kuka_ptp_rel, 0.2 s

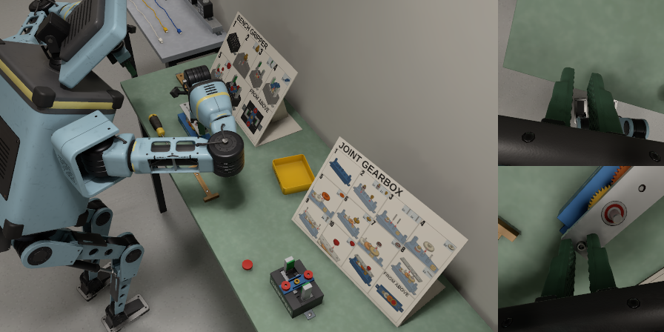R joints 120 48 -85 119 -88 94 -61, 445 -198 84, 0 1 -100, 74 67 1, 14. L joints 120 54 -78 135 -100 92 71, 427 195 115, 30 -5 -95, -16 -99 0, 15. Torso joints 354. Base. Camera -233 -1180 1184, 45 50 -74, 74 -67 0

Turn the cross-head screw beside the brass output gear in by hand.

R: PTP_REL {A1 0.46, A2 -0.10, A3 -0.10, A4 0.31, A5 -0.11, A6 0.14, A7 -23.40}
L: PTP_REL {A1 0.21, A2 0.05, A3 0.17, A4 0.05, A5 0.24, A6 0.12, A7 0.00}
SET_torso({t1 -1.4})
